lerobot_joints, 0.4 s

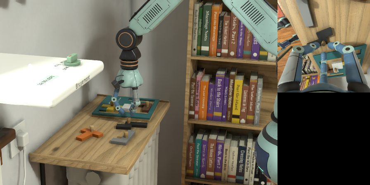R joints 15 29 98 4 44 40, 480 -133 898, 0 0 -100, 54 -84 0, 27, tips 0 -22 147, 19 10 146, -19 11 147. Torso joints 255. Camera 446 1364 1443, 0 -95 -31, -100 0 1
{"j1.pos": 15.1, "j2.pos": 29.3, "j3.pos": 98.1, "j4.pos": 3.7, "j5.pos": 44.2, "j6.pos": 40.0, "grip.pos": 19, "thumb_x.pos": 0.0, "thumb_y.pos": -21.5, "thumb_z.pos": 146.7, "index_x.pos": 18.6, "index_y.pos": 10.4, "index_z.pos": 146.3, "middle_x.pos": -18.7, "middle_y.pos": 10.8, "middle_z.pos": 146.9, "t1.pos": 255.0}

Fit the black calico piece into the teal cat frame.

{"j1.pos": 14.9, "j2.pos": 30.3, "j3.pos": 98.2, "j4.pos": 3.8, "j5.pos": 43.0, "j6.pos": 40.0, "grip.pos": 19, "thumb_x.pos": 0.0, "thumb_y.pos": -21.3, "thumb_z.pos": 147.0, "index_x.pos": 18.7, "index_y.pos": 10.6, "index_z.pos": 146.3, "middle_x.pos": -18.2, "middle_y.pos": 10.3, "middle_z.pos": 146.9, "t1.pos": 255.0}
